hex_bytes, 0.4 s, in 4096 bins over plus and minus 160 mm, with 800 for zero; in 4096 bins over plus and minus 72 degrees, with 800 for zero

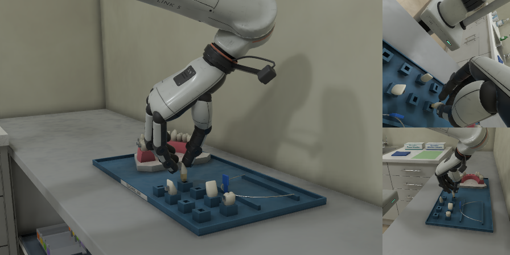R -26 232 901, -3 93 36, -96 8 -27, 5, tips 21 53 176, 30 84 178, 6 76 177, -17 75 173, -39 78 155. Base. Camera 1159, 0 19 98, 100 2 0

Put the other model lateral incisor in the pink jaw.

79F7E5708800800800FFF800800800800800800800800800800800800800800800800800800
